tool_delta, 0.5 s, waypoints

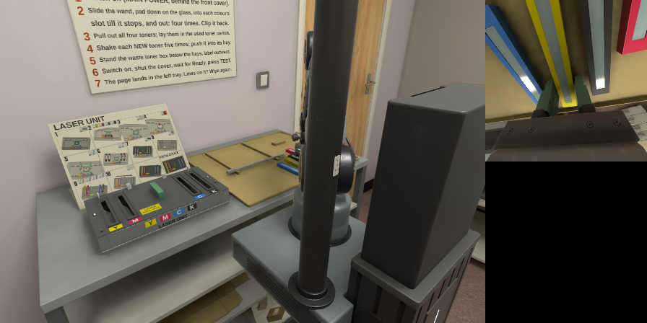R 241 473 997, 0 100 0, 85 0 52, 30. Base. Camera 495, -1 40 91, 100 4 0

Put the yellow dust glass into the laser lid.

R500500500500500500487 B500500500
